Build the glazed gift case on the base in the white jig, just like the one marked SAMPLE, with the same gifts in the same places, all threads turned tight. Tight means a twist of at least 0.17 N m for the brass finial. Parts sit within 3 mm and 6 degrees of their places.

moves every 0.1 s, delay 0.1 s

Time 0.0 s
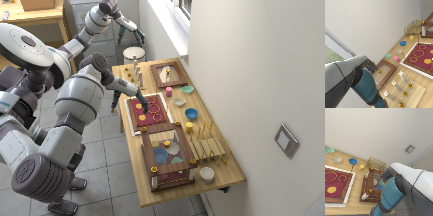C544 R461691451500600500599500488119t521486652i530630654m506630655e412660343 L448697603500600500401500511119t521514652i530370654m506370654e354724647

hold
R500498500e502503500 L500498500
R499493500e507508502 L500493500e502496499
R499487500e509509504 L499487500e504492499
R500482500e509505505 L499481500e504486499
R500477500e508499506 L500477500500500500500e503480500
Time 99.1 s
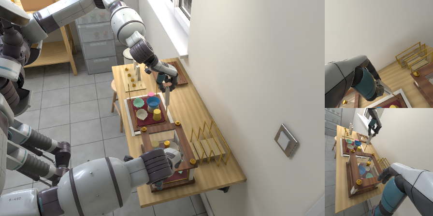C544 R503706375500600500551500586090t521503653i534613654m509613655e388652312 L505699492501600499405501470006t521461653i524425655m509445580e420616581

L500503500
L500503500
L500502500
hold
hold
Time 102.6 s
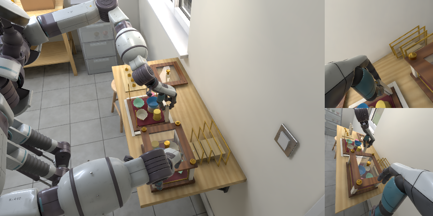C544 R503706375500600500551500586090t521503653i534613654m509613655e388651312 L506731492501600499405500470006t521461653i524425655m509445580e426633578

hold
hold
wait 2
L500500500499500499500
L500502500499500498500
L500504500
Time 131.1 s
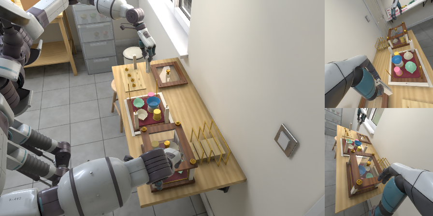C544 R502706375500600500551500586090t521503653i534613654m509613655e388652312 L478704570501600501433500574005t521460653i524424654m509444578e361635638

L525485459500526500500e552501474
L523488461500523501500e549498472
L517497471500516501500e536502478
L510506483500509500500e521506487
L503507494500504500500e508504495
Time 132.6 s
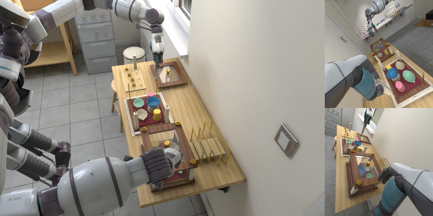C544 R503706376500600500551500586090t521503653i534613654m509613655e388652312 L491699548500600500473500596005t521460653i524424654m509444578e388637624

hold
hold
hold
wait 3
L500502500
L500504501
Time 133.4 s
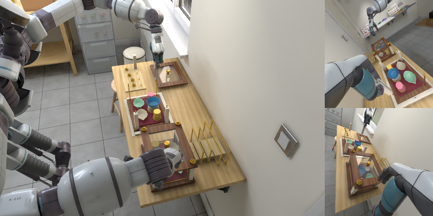C544 R503706375500600500551500586090t521503653i534613654m509613655e388652312 L491699547500600500471500596005t521460653i524424654m509444578e387636624

L500505501
L500504500
hold
L500501500
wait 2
L501502504497500501500
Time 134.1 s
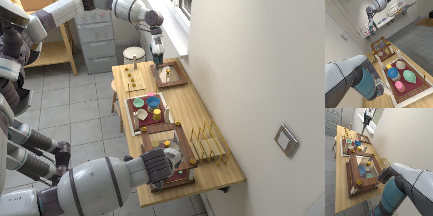C544 R503706375500600500551500586090t521503653i534613654m509613655e388652312 L491701547500600500471500596005t521460653i524424654m509444578e388638624

L502504507495500501500
L502506506495500501500
L502504503498500501500
L499503497502500500500
L497501492506500498500
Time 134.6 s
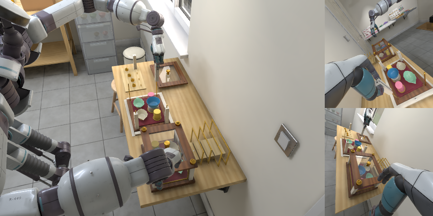C544 R503706376500600500551500586090t521503653i534613654m509613655e388652312 L491703549498600494471505596005t521460653i524424654m509444578e387641625

L495500491506500497500e499487499
L496500494503500497500
L499502499500500499500
L502504503499500502500
L503502503499500502500
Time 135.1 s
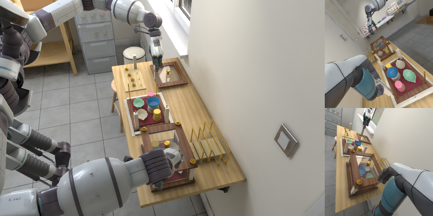C544 R502706375500600500551500586090t521503653i534613654m509613655e388651312 L490704547502600501471500596005t521460653i524424654m509444578e387638625

hold
hold
hold
hold
hold
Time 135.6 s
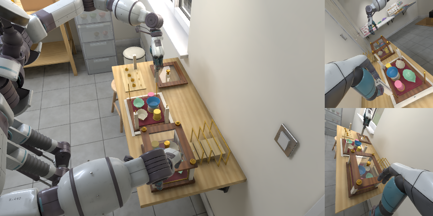C544 R503706375500600500551500586090t521503653i534613654m509613655e388651312 L491704547500600500471500596005t521460653i524424654m509444578e388639624

hold
L500510500
L500520500
L500526500e502511500
L500526500e501508500
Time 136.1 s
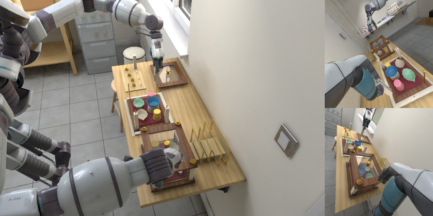C544 R502706375500600500551500586090t521503653i534613654m509613655e388651312 L490709547500600500471500596005t521460653i524424654m509444578e388641624

L500527500
L500526499
L500528499
L500527499e502512499
L500525499e502510499
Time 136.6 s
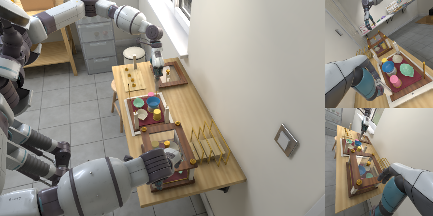C544 R502706376500600500551500586090t521503653i534613654m509613655e388651312 L491723547500600500471500596005t521460653i524424654m509444578e389647624

L500521499e503508498
L500512499
L500503499
hold
hold
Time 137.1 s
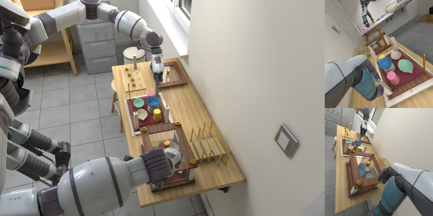C544 R503706376500600500551500586090t521503653i534613654m509613655e388651312 L491732547500600500471500596006t521460653i524425654m509444578e390651623

hold
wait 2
L501500500501499499500
L501501500501498499500
L501502500
L500504500501499500500
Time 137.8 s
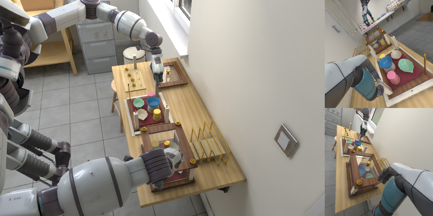C544 R502706375500600500551500586090t521503653i534613654m509613655e388651312 L491732547501600501469499595006t521460653i524425654m509444578e390650623

L500505500
L500505500
L500505500
hold
hold
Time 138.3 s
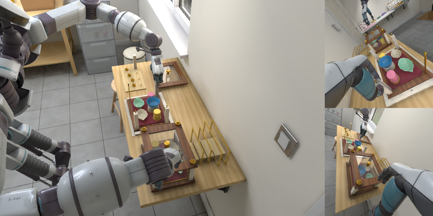C544 R502706375500600500551500586090t521503653i534613654m509613655e388651312 L491734547501600502469499595005t521460653i524425654m509444578e390651623

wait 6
L500500500
L500498500
L500496500
L500495500
L500496500
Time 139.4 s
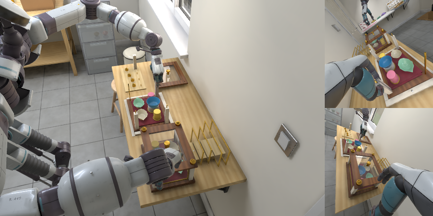C544 R503706375500600500551500586090t521503653i534613654m509613655e388651312 L491733547501600502469498595005t521460653i524425654m509444578e390651623

hold
hold
hold
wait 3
L500502501501500499500
L500505501
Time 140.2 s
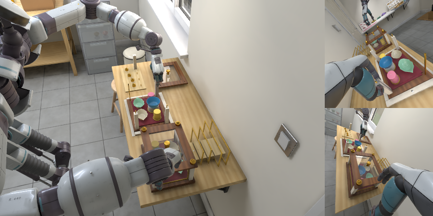C544 R503706375500600500551500586090t521503653i534613654m509613655e388651312 L491732548501600502469498595005t521460653i524425654m509444578e390650623

L500507501501500499500
L500508501
L500505501
hold
hold
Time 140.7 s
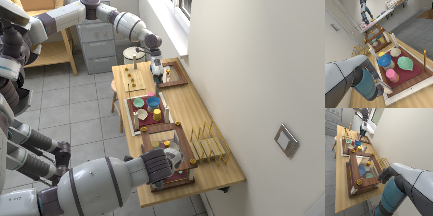C544 R503706375500600500551500586090t521503653i534613654m509613655e388651312 L491735548502600503469498595005t522460653i524424654m509444578e390651624

Lt501494499i501505499
Lt500498500i500502500
Lt500501500i500500499
Li500500499
Lt500501500i500499500
Lt500501500
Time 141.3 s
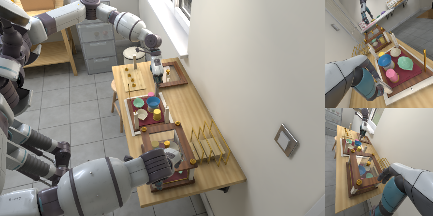C544 R503706375500600500551500586090t521503653i534613654m509613655e388651312 L491735548502600503469498595007t522461653i524423654m509444578e390651624

Lt500503500i500497500
Lt500507500i499493500m500501504
Lm500501507
Lt500505500m500500507
Lm499500508
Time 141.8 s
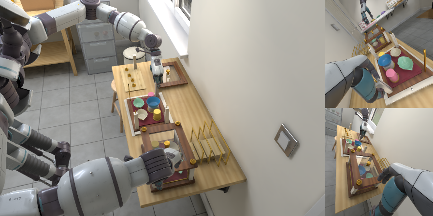C544 R503706375500600500551500586090t521503653i534613654m509613655e388651312 L491735548502600503469498595017t521468653i523415655m509446583e390651624

Lm499500507
Lm500500506
hold
Lm500500502
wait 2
L500489500t500501500i500499500e500492500
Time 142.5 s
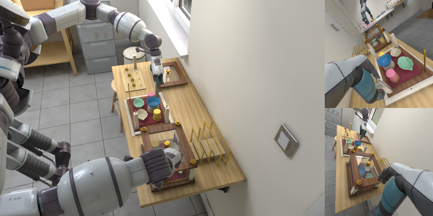C544 R503706375500600500551500586090t521503653i534613654m509613655e388651312 L491735548502600503469498595018t521469653i523415655m509446593e390651624

L500476501e497486502
L498465504e492483505
L494463510e489484507
L489466523499501500500e481487512
L482474535e472492517
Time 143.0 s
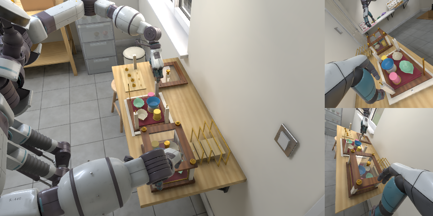C544 R503706375500600500551500586090t521503653i534613654m509613655e388652312 L490722550503600503469498595020t521470653i523414655m508446593e387645625

L478483542499501501500e469496518
L477488544
L477494545500501501500
L477496545500501501500e468504515
L477499545e470503513
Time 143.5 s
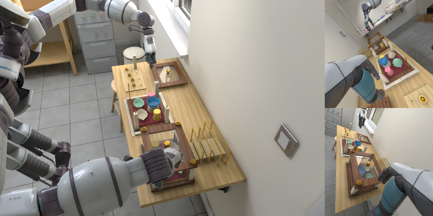C544 R502706376500600500551500586090t521503653i534613654m509613655e388651312 L479712571503600502470499596020t521470653i523414655m508446593e370643635

L477501546499501502500e472502511
L477504546e472504510
L477504545500501501500e473504509
L476507545e474505508
L477507545500501501500e475506507
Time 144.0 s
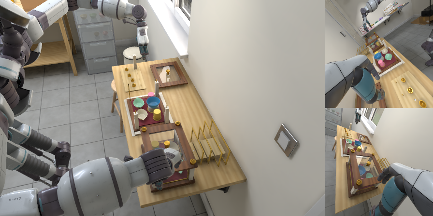C544 R502706375500600500551500586090t521503653i534613654m509613655e388652312 L466713596502600501472500596020t521470653i523414655m508446593e354645641

L477510544e477506506
L478513543500501501500e482505504
L479515541500501501500
L481518537
L486523526
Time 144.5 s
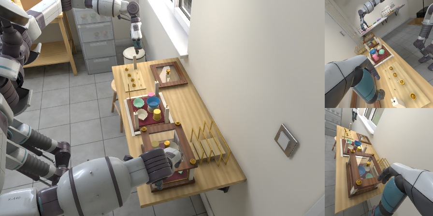C544 R503705375500600501551499586090t521503653i534613654m509613655e388650312 L455718619502600500474501596020t521470653i523414655m508446593e341648644

L493517515
L497510506
hold
hold
hold
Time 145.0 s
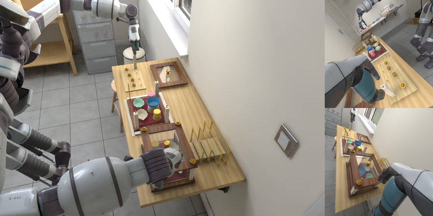C544 R503706375500600500551500586090t521503653i534613654m509613655e388651312 L450726627501600500474500596020t521470653i523414655m508446593e339651645

hold
hold
hold
L500508501
L500515501500501500500
L499520501e506504500
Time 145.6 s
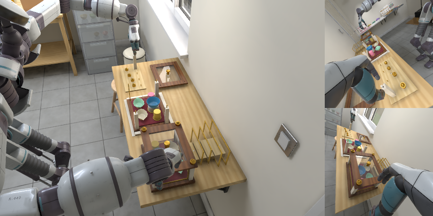C544 R503706375500600500551500586090t521503653i534613654m509613655e388651312 L450727627501600500474500596020t521470653i523414655m508446593e339652645

L500519501e505503500
L500517501e505505500
L500513500500500500500e503503499
L499509500
L500503500
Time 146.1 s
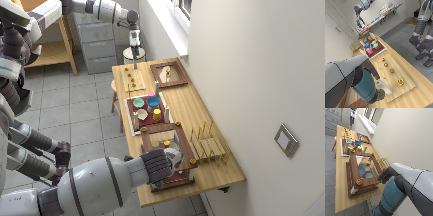C544 R503706375500600500551500586090t521503653i534613654m509613655e388652312 L450736628500600500475500597020t521470653i523414655m508446593e341654645

hold
hold
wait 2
Lt500497500i500503500
Lt500496500i500504500
Lt500496500i500504500
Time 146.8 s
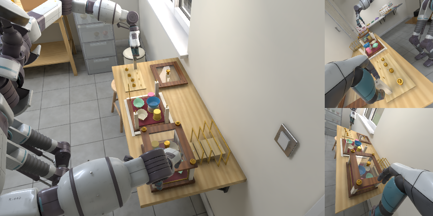C544 R503706375500600500551500586090t521503653i534613654m509613655e388651312 L450737628500600500475500597019t521469653i523414655m508446593e341654645

Lt500496500i500505500
Lt500497500i500505500
Lt500497500i501505500
Lt500497500i501505500
Lt500497500i501505500
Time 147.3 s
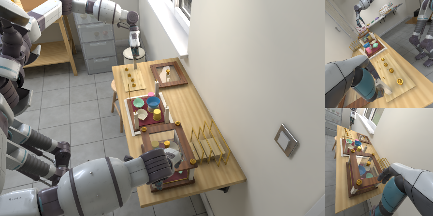C544 R503706375500600500551500586090t521503653i534613654m509613655e388651312 L450737628500600500475500597010t521464653i523421655m508446593e341654645

Lt500496500i500505500
Lt500499500i500501500
Lt500496499i500504499m500500498
Lt500493498i501507497m500501496
L500495500
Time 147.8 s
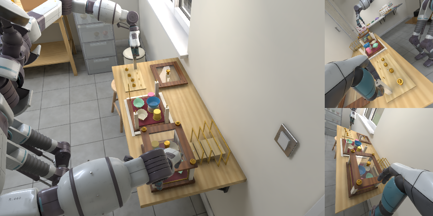C544 R503706375500600500551500586090t521503653i534613654m509613655e388651312 L450737628500600500475500597006t521462653i524425655m508446592e341654645

L500485500t501491498i501509498m500500496
L500477496i501508498m500500496
L500475489m500500496
L500476477m500500496
L501476464e495492501
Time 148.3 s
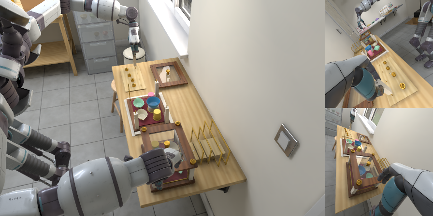C544 R502706375500600500551500586090t521503653i534613654m509613655e388651312 L450728624500600500475500597005t521461653i524426655m509446585e340652645

L500478456m500500496e498489500
L500478453
L501478452m500500497
L499483451m500499498
L500480451e506492499
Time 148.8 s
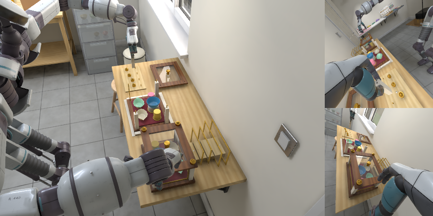C544 R502707375500600500551500586090t521503653i534613654m509613655e388650312 L450716600500600501475499597005t521461653i524426655m509446581e339648645

L500480451e507491499
L500482451m500499499e510492498
L500482451e513492497
L500482451e516491496
L500485451e516491496
